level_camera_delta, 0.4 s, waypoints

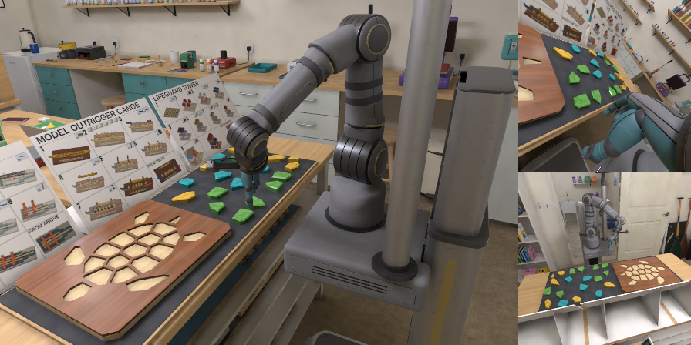R -34 443 787, 1 100 0, 9 0 100, 41, tips 13 3 105, 13 76 105, 5 37 62. Base. Camera 589, -2 44 90, 100 4 0

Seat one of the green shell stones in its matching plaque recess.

R497577658501561501501t500500500i500500500m500500500 B500500500
